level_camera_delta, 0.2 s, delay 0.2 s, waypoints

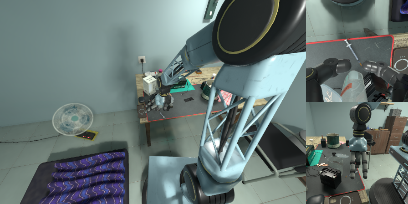R 69 650 498, -2 100 1, -100 -2 -2, 20, tips 0 -23 157, 30 125 156, 0 20 160, -30 122 159. Base. Head 2 48. Camera 1496, 0 74 67, 100 0 0

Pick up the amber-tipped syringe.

R519528483500461500499t500501500i500500501m500500500r500504497 B500500500 E500500
